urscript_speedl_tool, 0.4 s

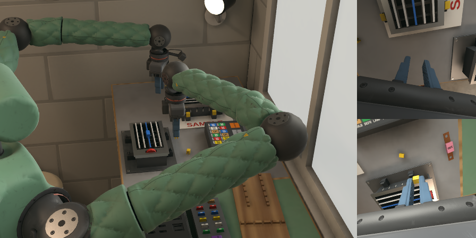R 0 1010 1513, 0 100 -1, 9 -1 -100, 13. L -64 1020 1823, 0 100 -1, -23 -1 -97, 28. Base. Camera 1127, 0 54 84, 100 -1 0

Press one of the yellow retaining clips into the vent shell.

speedl(in_tool([-0.024, -0.044, 0.098, -0.01, -0.01, -0.14]), a=5) # right
rq_move(255) # right
speedl(in_tool([-0.018, -0.256, -0.001, 0.00, 0.00, -1.16]), a=5) # left
rq_move(191) # left
set_base([0.000, 0.000, 0.000])
